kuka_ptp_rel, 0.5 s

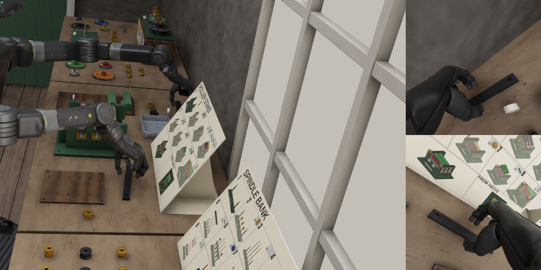R joints 116 39 -104 92 71 -58 53, 641 -157 41, 0 1 -100, 99 15 0, 41, tips 15 19 124, 24 76 125, 6 74 125, -10 40 67, -21 39 60. L joints 99 45 -75 52 68 -63 21, 728 436 42, 0 0 -100, -98 -22 0, 44, tips 15 -18 124, 24 -76 125, 6 -77 125, -10 -40 66, -21 -39 60. Torso joints 146. Base. Camera 869 -1571 918, -1 90 -45, 98 9 15

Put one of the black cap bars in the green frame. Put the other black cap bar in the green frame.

R: PTP_REL {A1 -0.17, A2 -0.29, A3 -0.12, A4 -0.36, A5 0.11, A6 -0.25, A7 -0.32}
R: GRIP(31.1)
R: SET_thumb({thumb_x 1.2, thumb_y 4.8, thumb_z -1.1})
R: SET_index({index_x 0.0, index_y -2.9, index_z -1.0})
R: SET_middle({middle_x 0.0, middle_y -5.7, middle_z -1.2})
R: SET_ring({ring_x 0.1, ring_y -0.2, ring_z -0.9})
R: SET_little({little_x -0.3, little_y 0.5, little_z -1.3})
L: PTP_REL {A1 -0.32, A2 -0.16, A3 -0.01, A4 -0.10, A5 -0.13, A6 0.30, A7 0.13}
L: GRIP(21.4)
L: SET_thumb({thumb_x -0.7, thumb_y 2.2, thumb_z 1.3})
L: SET_index({index_x -0.3, index_y 1.5, index_z 0.5})
L: SET_middle({middle_x 0.0, middle_y 1.9, middle_z 1.1})
L: SET_ring({ring_x -0.9, ring_y 0.0, ring_z 0.1})
L: SET_little({little_x 0.8, little_y 0.1, little_z 0.6})
